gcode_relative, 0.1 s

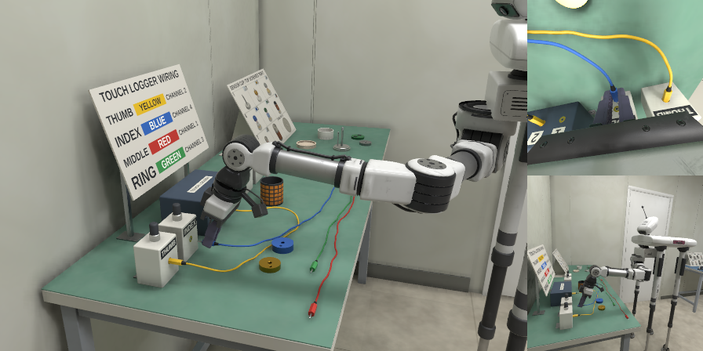R 807 366 55, 36 1 -93, -1 100 1, 12. Base. Camera 398 1232 563, 29 -89 -35, -95 -31 -1

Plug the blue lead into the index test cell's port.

G91 G1 X3.0 Y-2.3 Z-0.3 A0.0 B0.0 C0.0 S0.0
